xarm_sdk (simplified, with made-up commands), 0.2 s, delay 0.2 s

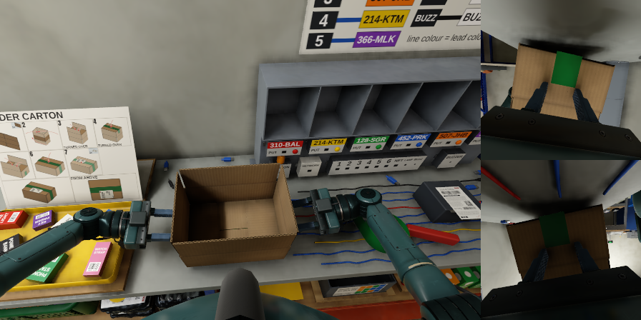R 466 -129 95, -4 96 -27, -98 -9 -18, 52. L 443 165 94, 13 -96 -26, 98 8 17, 50. Base. Head 0 44. Camera 111 0 656, 72 0 -70, 0 -100 0
right.set_servo_cartesian([466.5, -129.1, 94.9, -146.1, 71.4, -52.5])
right.set_gripper_position(400)
left.set_servo_cartesian([443.2, 165.2, 94.2, 146.3, 72.1, 62.5])
left.set_gripper_position(383)
base.move(0.0, 0.0, 0.0)
head.move(-0.1, 44.1)

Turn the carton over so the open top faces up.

right.set_servo_cartesian([466.0, -125.3, 69.0, -178.2, 73.8, -82.9])
right.set_gripper_position(401)
left.set_servo_cartesian([443.2, 160.1, 69.5, 177.7, 74.0, 92.0])
left.set_gripper_position(384)
base.move(0.0, -0.1, 0.0)
